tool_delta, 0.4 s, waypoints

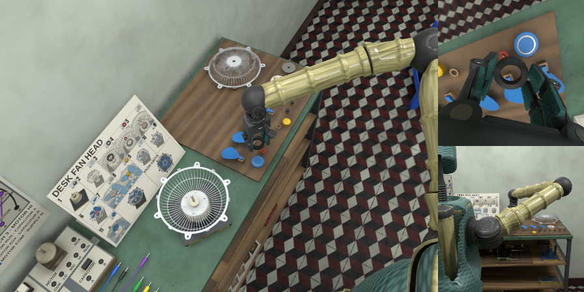R 16 1109 686, 0 100 0, -93 0 -37, 50. Base. Camera 1201, -9 85 52, 99 11 0

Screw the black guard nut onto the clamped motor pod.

R554616429500500459490 B500500500
